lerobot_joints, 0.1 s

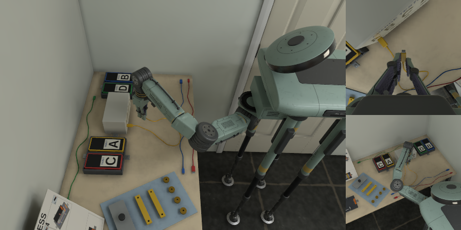R joints -47 108 75 91 -109 -103 -13, 738 -10 943, 0 -1 -100, -57 -82 0, 11. Torso joints 553. Base. Camera 648 881 1983, -4 -65 -76, -100 0 5
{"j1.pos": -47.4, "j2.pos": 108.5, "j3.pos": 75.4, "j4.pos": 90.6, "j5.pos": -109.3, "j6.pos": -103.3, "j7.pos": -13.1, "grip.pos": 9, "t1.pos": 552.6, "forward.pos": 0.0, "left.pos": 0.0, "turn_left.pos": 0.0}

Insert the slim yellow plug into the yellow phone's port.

{"j1.pos": -52.4, "j2.pos": 108.5, "j3.pos": 75.9, "j4.pos": 89.4, "j5.pos": -109.0, "j6.pos": -103.3, "j7.pos": -16.7, "grip.pos": 0, "t1.pos": 552.7, "forward.pos": 0.1, "left.pos": 0.0, "turn_left.pos": 0.0}
